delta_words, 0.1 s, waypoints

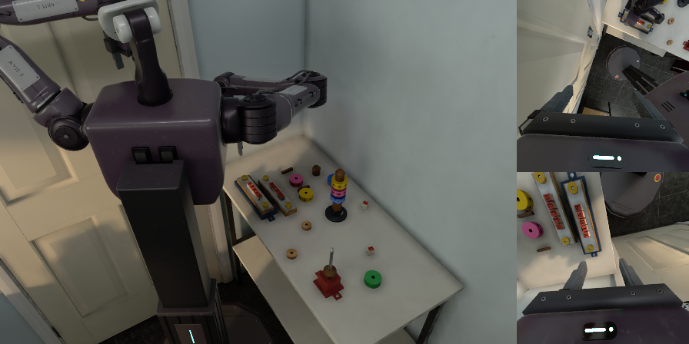R -153 1043 1197, 0 100 1, -93 0 -38, 60. L -400 643 1117, 0 100 0, 70 0 -71, 110. Base. Camera 1227, -4 69 73, 100 5 0

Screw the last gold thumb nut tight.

R left 2 up 5 near 1 ccw 2 L right 0 B500500500
